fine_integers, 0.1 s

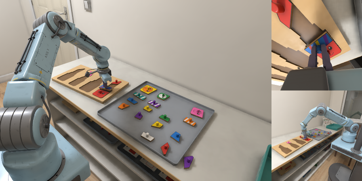R 581 284 52, 1 -7 -100, -36 -93 6, 11. Base. Camera -11 -458 637, 64 54 -55, 66 -75 4
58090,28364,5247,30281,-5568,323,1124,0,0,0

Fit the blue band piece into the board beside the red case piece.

58117,28387,4789,30277,-5580,332,0,-1,-1,-1
